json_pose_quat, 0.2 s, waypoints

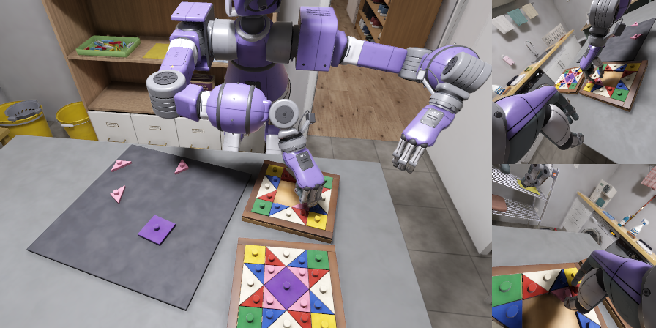R 510 180 55, 0 0 -100, 82 58 0, 13, tips 15 27 125, 15 66 125, 6 43 72, -10 40 65. L 446 404 150, 0 0 -100, -76 65 0, 25, tips 15 -27 124, 21 -67 125, 4 -67 125, -12 -67 122. Base. Camera 1040 86 638, -74 -8 -67, -11 99 1
{"right": {"position": [0.510, 0.180, 0.055], "rotation": [0.000, -0.459, -0.888, -0.001], "gripper": 0.013, "thumb": [0.015, 0.027, 0.125], "index": [0.015, 0.066, 0.125], "middle": [0.006, 0.043, 0.072], "ring": [-0.010, 0.040, 0.065]}, "left": {"position": [0.446, 0.404, 0.150], "rotation": [0.001, -0.418, 0.908, -0.002], "gripper": 0.025, "thumb": [0.015, -0.027, 0.124], "index": [0.021, -0.067, 0.125], "middle": [0.004, -0.067, 0.125], "ring": [-0.012, -0.067, 0.122]}, "base": [0.000, 0.000, 0.000]}

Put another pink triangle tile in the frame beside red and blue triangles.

{"right": {"position": [0.503, 0.156, 0.065], "rotation": [0.000, -0.424, -0.905, -0.001], "thumb": [0.015, 0.026, 0.125], "index": [0.015, 0.067, 0.125], "middle": [0.006, 0.043, 0.074], "ring": [-0.010, 0.040, 0.066]}, "left": {"position": [0.446, 0.404, 0.151], "middle": [0.004, -0.066, 0.125]}}
